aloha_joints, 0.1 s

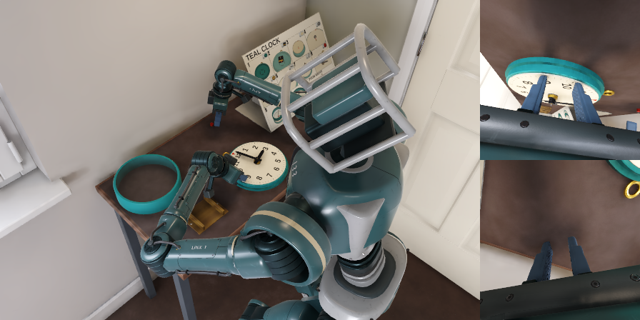R joints 54 26 -34 72 -133 100 170, 590 -242 56, 14 10 -99, -53 85 1, 26. L joints 61 21 -79 99 81 -59 -27, 390 -89 37, -9 -62 -78, 99 -13 -1, 40. Torso joints 334. Base. Camera -155 643 1093, 40 -55 -74, -81 -58 -1
[1.063, 0.375, -1.374, 1.735, 1.408, -1.025, -0.479, 0.37, 0.937, 0.447, -0.586, 1.257, -2.326, 1.752, 2.971, 0.23, 0.334, 0.000, 0.000, 0.000]

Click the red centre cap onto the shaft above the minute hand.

[1.061, 0.370, -1.380, 1.726, 1.408, -1.029, -0.480, 0.37, 1.006, 0.403, -0.607, 1.070, -2.348, 1.675, 2.888, 0.23, 0.334, 0.000, 0.000, 0.000]
